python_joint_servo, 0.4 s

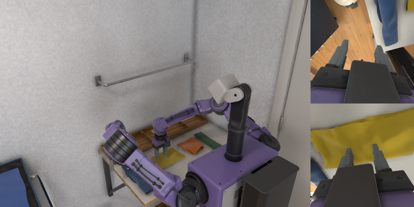R joints 116 2 47 74 -27 -74 71, 548 -7 41, -1 0 -100, 1 -100 0, 47. L joints 156 33 16 106 -20 -75 16, 483 283 152, 0 0 -100, -49 -87 0, 64. Torso joints 678. Base. Camera -462 694 1001, 74 -49 -45, -57 -82 -3
right.servo_j([2.026, 0.033, 0.827, 1.288, -0.480, -1.299, 1.242])
right.gripper.move(0.047)
left.servo_j([2.731, 0.574, 0.287, 1.852, -0.348, -1.311, 0.287])
left.gripper.move(0.064)
torso.move(0.678)
base.move(0.000, 0.000, 0.000)

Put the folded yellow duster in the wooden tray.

right.servo_j([1.994, 0.045, 0.825, 1.299, -0.525, -1.269, 1.245])
right.gripper.move(0.046)
left.servo_j([2.733, 0.574, 0.287, 1.852, -0.347, -1.312, 0.287])
